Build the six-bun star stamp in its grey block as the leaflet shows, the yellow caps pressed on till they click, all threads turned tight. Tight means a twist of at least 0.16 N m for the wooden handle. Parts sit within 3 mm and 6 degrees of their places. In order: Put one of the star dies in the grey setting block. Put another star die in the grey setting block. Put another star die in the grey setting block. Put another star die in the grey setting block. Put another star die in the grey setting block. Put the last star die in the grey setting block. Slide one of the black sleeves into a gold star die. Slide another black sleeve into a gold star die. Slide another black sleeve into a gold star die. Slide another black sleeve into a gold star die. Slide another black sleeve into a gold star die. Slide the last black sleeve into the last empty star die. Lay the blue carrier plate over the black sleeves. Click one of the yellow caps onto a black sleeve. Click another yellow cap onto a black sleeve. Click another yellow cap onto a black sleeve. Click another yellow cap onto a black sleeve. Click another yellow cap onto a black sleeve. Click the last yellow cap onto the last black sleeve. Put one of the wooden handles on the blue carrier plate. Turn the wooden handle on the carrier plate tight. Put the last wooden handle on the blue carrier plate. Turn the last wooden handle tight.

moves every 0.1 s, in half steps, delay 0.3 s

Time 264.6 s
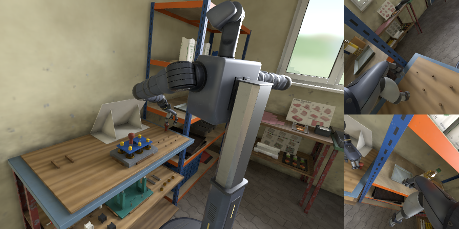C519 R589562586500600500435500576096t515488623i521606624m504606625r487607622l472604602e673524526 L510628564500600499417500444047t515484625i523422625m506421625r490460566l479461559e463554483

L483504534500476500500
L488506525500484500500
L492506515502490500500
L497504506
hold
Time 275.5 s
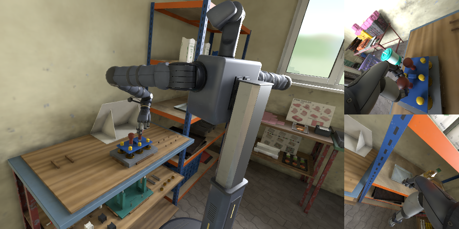C519 R589562586500600500435500576096t515488623i521606624m504606625r487607622l472604602e673524526 L464618495501600500498500600029t516475624i523431625m507432625r490457556l478458551e436534460

Lt500501500i500499500m500499500
L498502498500494500500t500502500i500497500m500498500
L498502500500476500500t500503500i500496500m500496500
L498502500500454500500
L498500500500426500500e487510468
L500500498500402500500r500501502l500500502
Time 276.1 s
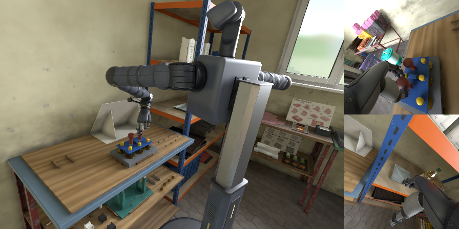C519 R589562586500600500435500576096t515488623i521606624m504606625r487607622l472604602e673524526 L464619495501600500494500600034t516478625i523429625m507430625r490457556l478458551e436534459

L500500500500392500500t499501500m500499500r500502506l501502505e477508438
L498500500500392500500r500501504l501503505
L498498500500392500500r500501503l501502505
L500500498500392500500r500502504l500500503e479496406
L500500498500392500500l500500502
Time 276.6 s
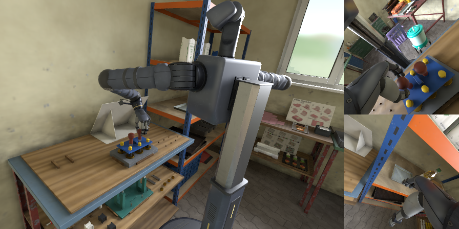C519 R589562586500600500435500576096t515488623i521606624m504606625r487607622l472604602e673524526 L463619495500600500424500565038t516480625i524426626m507427625r490459560l478459554e432537449

L500498500502392500500l500500502
L500498500502392500500r500500502e495486410
L500500498502396500500e497470425
L500500498502414500500r500499501
L502498500502434500500
